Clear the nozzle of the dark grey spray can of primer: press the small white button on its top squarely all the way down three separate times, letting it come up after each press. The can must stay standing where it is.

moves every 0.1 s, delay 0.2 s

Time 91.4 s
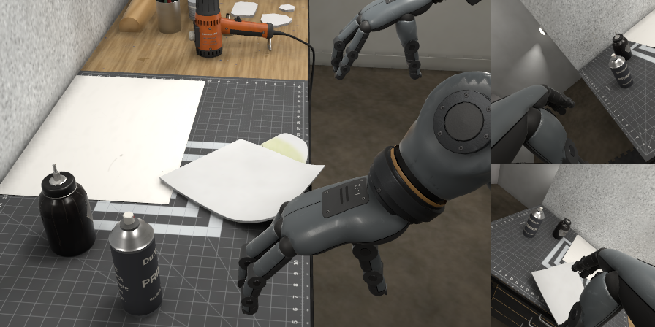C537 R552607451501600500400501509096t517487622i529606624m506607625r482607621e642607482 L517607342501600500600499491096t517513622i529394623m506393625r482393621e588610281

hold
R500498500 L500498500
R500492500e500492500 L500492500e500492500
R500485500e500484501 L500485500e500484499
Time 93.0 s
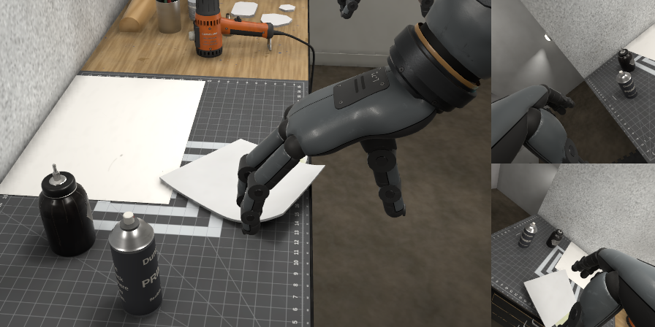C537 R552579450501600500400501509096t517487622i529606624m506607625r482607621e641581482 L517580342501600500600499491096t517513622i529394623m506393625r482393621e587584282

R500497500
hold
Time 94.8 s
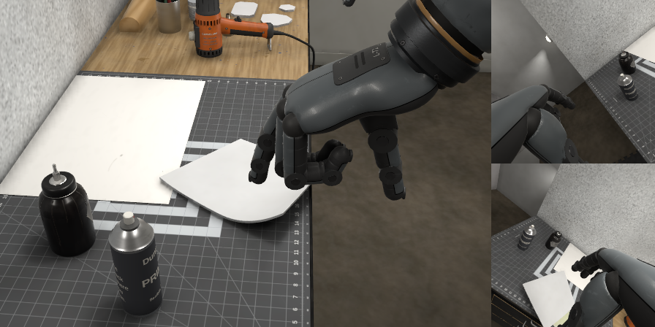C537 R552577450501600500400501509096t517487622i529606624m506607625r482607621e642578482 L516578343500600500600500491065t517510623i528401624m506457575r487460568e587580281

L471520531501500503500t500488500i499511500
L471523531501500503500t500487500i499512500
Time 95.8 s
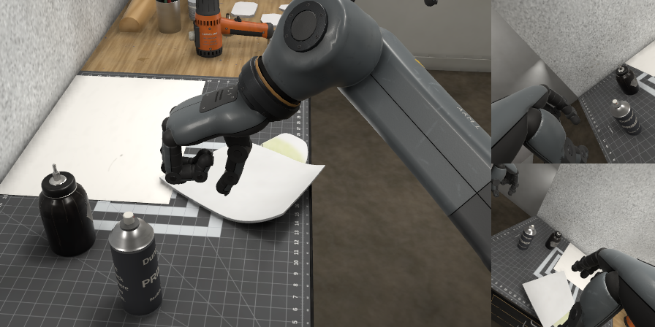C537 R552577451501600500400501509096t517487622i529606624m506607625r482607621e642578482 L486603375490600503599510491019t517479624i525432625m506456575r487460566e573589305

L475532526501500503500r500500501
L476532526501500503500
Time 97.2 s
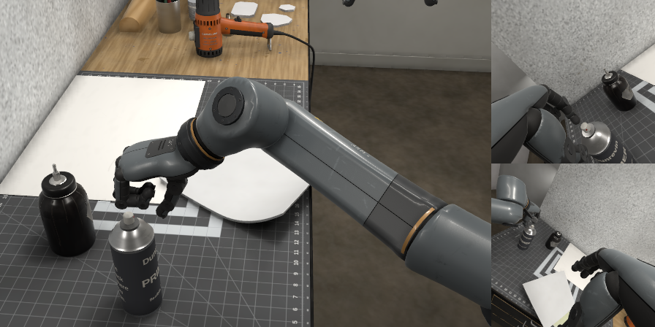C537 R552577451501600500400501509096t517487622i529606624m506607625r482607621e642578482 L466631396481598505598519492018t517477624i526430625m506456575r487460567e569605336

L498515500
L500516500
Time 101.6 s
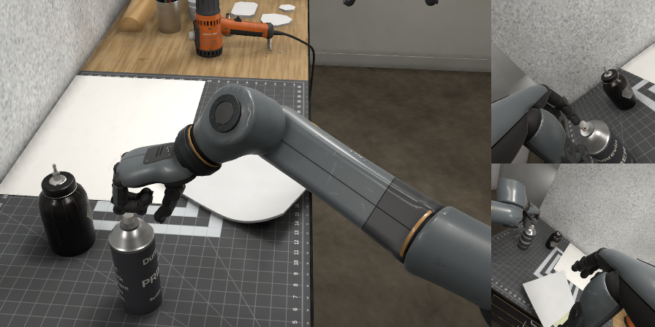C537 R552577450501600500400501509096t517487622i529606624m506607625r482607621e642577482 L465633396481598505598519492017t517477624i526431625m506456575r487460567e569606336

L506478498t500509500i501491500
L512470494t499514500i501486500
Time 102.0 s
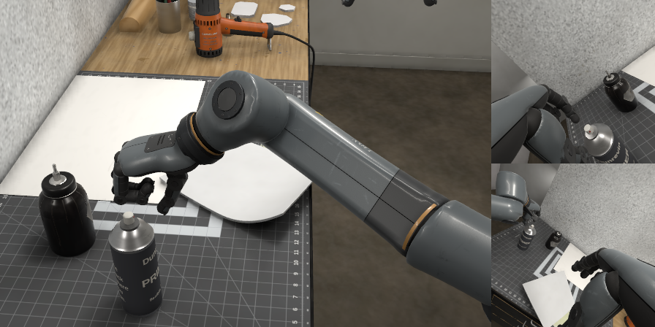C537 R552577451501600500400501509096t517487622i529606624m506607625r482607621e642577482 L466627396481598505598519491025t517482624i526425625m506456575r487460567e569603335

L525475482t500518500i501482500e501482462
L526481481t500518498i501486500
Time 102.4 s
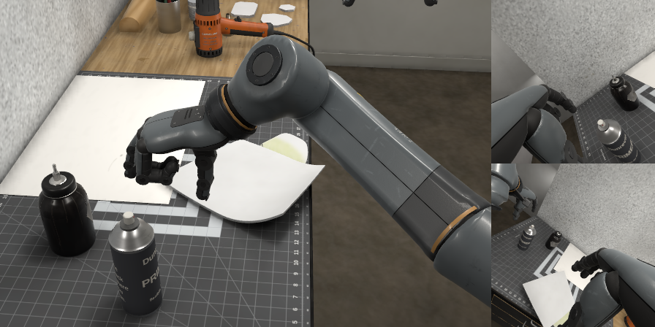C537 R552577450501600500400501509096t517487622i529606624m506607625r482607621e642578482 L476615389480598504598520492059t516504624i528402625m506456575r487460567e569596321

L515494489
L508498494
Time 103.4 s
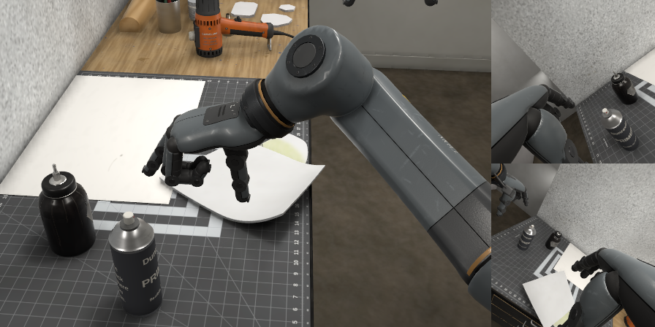C537 R552577451501600500400501509096t517487622i529606624m506607625r482607621e642578482 L485611383481598504598519491071t517513622i529395624m506456575r487460567e570594308

hold
hold
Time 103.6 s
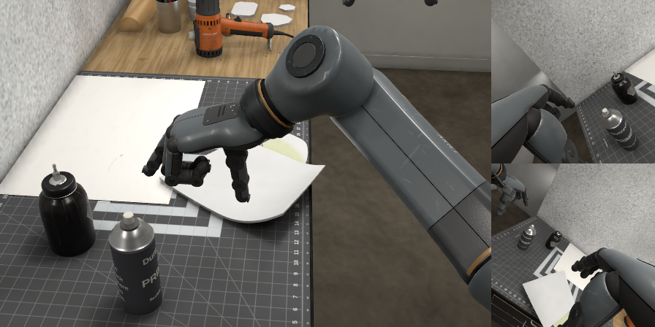C537 R552577451501600500400501509096t517487622i529606624m506607625r482607621e642578482 L485611383481598504598519491071t517513622i529395624m506456575r487460567e570594308

hold
hold
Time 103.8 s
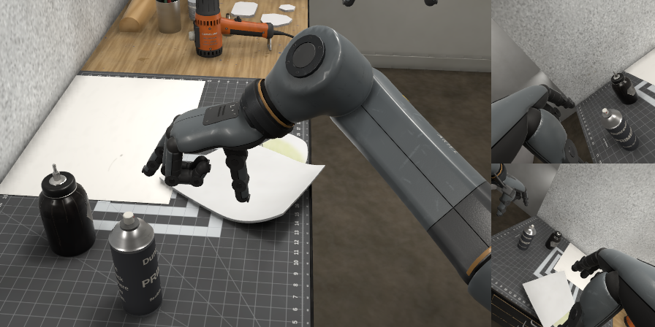C537 R552577451501600500400501509096t517487622i529606624m506607625r482607621e642578482 L485611383481598504598519491071t517513622i529395624m506456575r487460567e570594308

done
